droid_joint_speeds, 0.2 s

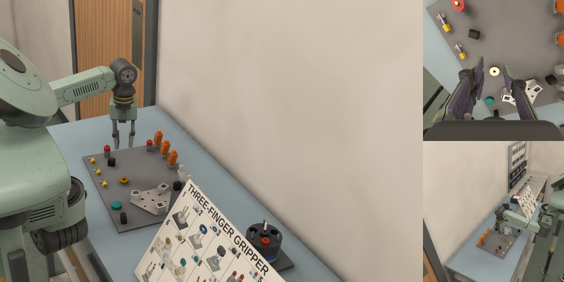R joints -99 107 76 97 70 101 115, 556 361 134, 0 -1 -100, 89 -46 0, 31. Torso joints 615. Base. Camera -15 -936 1014, 49 70 -52, 84 -53 9

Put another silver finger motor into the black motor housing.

[-0.02, -0.09, 0.18, -0.65, 0.23, 0.03, 0.66, 0.74, 0.000, 0.000, 0.000, 0.00]
